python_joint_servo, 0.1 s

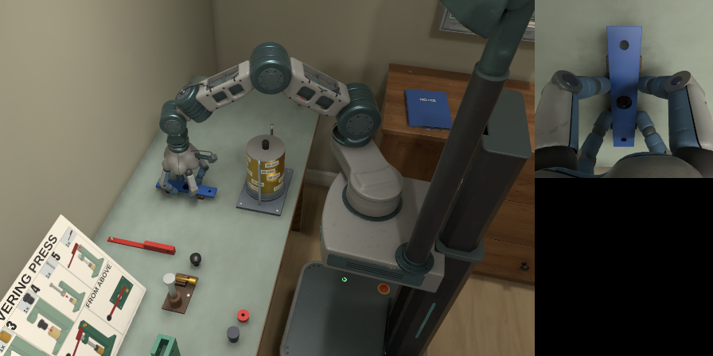R joints 59 -77 51 76 0 53 -29, 600 7 827, 0 0 -100, 68 73 0, 54, tips 0 -37 158, 37 0 158, 0 37 158, -37 0 158. Torso joints 585. Base. Camera 109 864 1878, 18 -66 -73, -96 -27 0
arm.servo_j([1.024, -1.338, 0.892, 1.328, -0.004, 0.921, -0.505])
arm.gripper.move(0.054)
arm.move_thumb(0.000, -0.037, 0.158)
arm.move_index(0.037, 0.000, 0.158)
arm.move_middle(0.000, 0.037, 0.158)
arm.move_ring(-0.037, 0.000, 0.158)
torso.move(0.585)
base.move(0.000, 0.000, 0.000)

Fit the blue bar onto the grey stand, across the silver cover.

arm.servo_j([1.018, -1.332, 0.833, 1.333, -0.004, 0.975, -0.505])
arm.gripper.move(0.036)
arm.move_thumb(0.000, -0.022, 0.153)
arm.move_index(0.017, 0.000, 0.150)
arm.move_middle(0.000, 0.018, 0.151)
arm.move_ring(-0.017, 0.000, 0.150)
base.move(0.000, 0.000, 0.001)
